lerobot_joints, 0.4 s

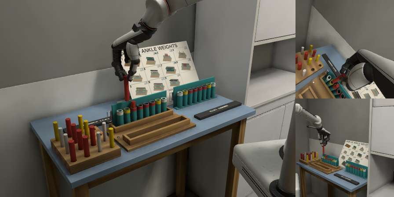R joints -50 10 100 -16 37 0, 469 493 1033, 2 2 -100, 72 70 3, 8, tips 22 52 176, 34 81 178, 8 79 178, -14 61 79, -31 59 72. Torso joints 463. Base. Camera -548 593 1357, 91 -16 -38, -18 -98 -1
{"j1.pos": -49.5, "j2.pos": 9.7, "j3.pos": 100.4, "j4.pos": -15.7, "j5.pos": 36.7, "j6.pos": 0.0, "grip.pos": 6, "thumb_x.pos": 21.5, "thumb_y.pos": 51.6, "thumb_z.pos": 176.1, "index_x.pos": 33.7, "index_y.pos": 81.4, "index_z.pos": 178.1, "middle_x.pos": 8.3, "middle_y.pos": 79.4, "middle_z.pos": 177.7, "ring_x.pos": -14.3, "ring_y.pos": 60.8, "ring_z.pos": 79.2, "little_x.pos": -31.4, "little_y.pos": 59.4, "little_z.pos": 72.2, "t1.pos": 462.9, "forward.pos": 0.0, "left.pos": 0.0, "turn_left.pos": 0.0}

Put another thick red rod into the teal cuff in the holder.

{"j1.pos": -42.7, "j2.pos": 8.1, "j3.pos": 105.6, "j4.pos": -6.3, "j5.pos": 31.7, "j6.pos": -11.0, "grip.pos": 0, "thumb_x.pos": 22.6, "thumb_y.pos": 61.0, "thumb_z.pos": 173.2, "index_x.pos": 32.2, "index_y.pos": 76.0, "index_z.pos": 176.2, "middle_x.pos": 8.6, "middle_y.pos": 75.6, "middle_z.pos": 176.0, "ring_x.pos": -14.6, "ring_y.pos": 60.9, "ring_z.pos": 79.4, "little_x.pos": -30.9, "little_y.pos": 59.3, "little_z.pos": 72.1, "t1.pos": 463.0, "forward.pos": -0.1, "left.pos": -0.1, "turn_left.pos": 0.0}
